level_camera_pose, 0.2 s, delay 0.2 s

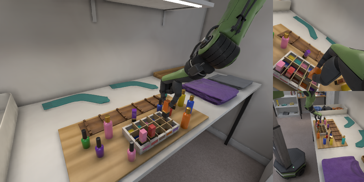R 124 239 397, -2 100 0, -60 -1 80, 7, tips 16 30 124, 16 61 126, 7 45 63, -10 44 55. Base. Camera 418, 2 45 89, 100 -3 0
R531560349498600500440499580007t500500500i500500500m500500500r500500500 B500500500

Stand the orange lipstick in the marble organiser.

R530560349498600500439499579000t502517495i502484495 B500500474
